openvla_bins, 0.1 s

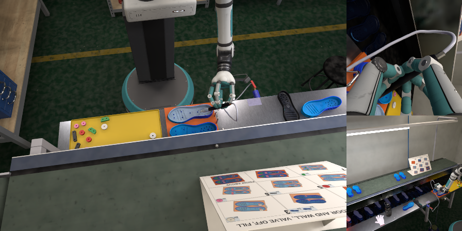R 207 -40 970, -10 98 -15, -94 -14 -32, 16, tips 0 -10 139, 11 -10 141, 9 17 143, -7 18 143, -11 -9 141. Base. Camera 1035, 0 -43 -90

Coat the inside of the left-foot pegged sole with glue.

128 121 134 128 129 128 1 128 128 128 128 128 128 128 128 128 128 128 128 128 128 128 128 128 128
